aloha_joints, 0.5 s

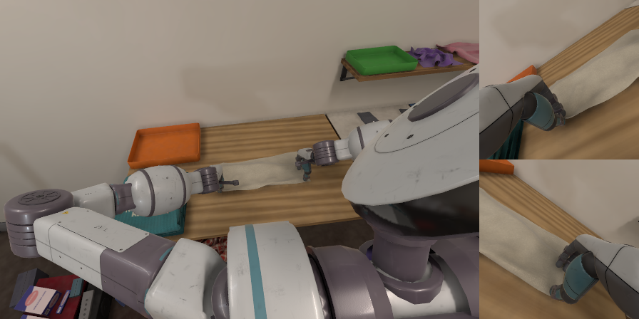R joints 110 40 -112 112 35 -63 91, 702 -84 807, 0 0 -100, 100 3 0, 46, tips 21 25 153, 30 91 154, 6 91 155. L joints 110 66 -116 120 24 -50 85, 660 300 811, 9 -1 -100, -100 -2 -8, 0, tips 22 -49 154, 31 -65 156, 7 -59 153. Torso joints 455. Base. Camera -30 212 1660, 71 -1 -71, -8 -99 -6
[1.923, 1.160, -2.019, 2.087, 0.426, -0.879, 1.491, 0.00, 0.022, -0.049, 0.154, 0.031, -0.065, 0.156, 0.007, -0.059, 0.153, 1.912, 0.697, -1.952, 1.950, 0.609, -1.103, 1.587, 0.38, 0.021, 0.025, 0.153, 0.030, 0.091, 0.154, 0.006, 0.091, 0.155, 0.455, 0.000, 0.000, 0.000]

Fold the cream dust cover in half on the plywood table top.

[1.923, 1.160, -2.019, 2.087, 0.426, -0.879, 1.491, 0.00, 0.027, -0.090, 0.134, 0.028, -0.035, 0.142, 0.007, -0.051, 0.148, 1.899, 0.694, -1.952, 1.941, 0.597, -1.099, 1.590, 0.39, 0.021, 0.025, 0.153, 0.030, 0.091, 0.154, 0.006, 0.091, 0.155, 0.455, 0.000, 0.000, 0.000]
